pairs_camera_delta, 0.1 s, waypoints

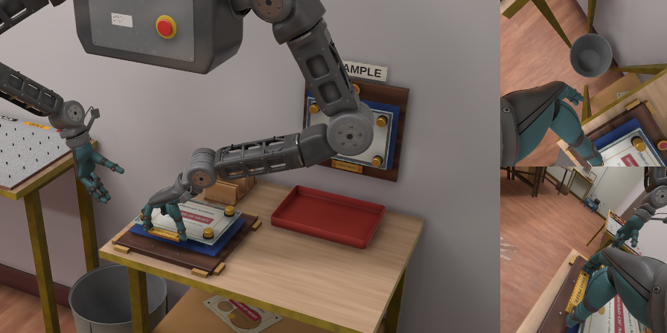R -211 159 1705, -1 88 48, -90 -22 37, 85, tips 15 -5 125, 24 95 126, 6 95 126, -10 42 56. L -373 49 1865, 78 62 -8, 47 -66 -59, 96, tips 15 12 123, 24 -106 124, 6 -106 125, -10 -41 66. Base. Camera 1025, 1 -88 -47

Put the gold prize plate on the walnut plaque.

R: position x=-1 y=+23 z=+7 rotation rx=-0.3 ry=+0.0 rz=+0.0 grip=-15 thumb thumb_x=+0 thumb_y=+10 thumb_z=+2 index index_x=+0 index_y=-3 index_z=+0 middle middle_x=+0 middle_y=-6 middle_z=+0 ring ring_x=+0 ring_y=+0 ring_z=+0 | L: position x=+0 y=+0 z=-1 thumb thumb_x=+0 thumb_y=+0 thumb_z=+0 index index_x=+0 index_y=+0 index_z=+1 middle middle_x=+0 middle_y=+0 middle_z=+0 ring ring_x=+0 ring_y=+0 ring_z=+0 | base forward=+0 left=+0 turn_left=+0.0
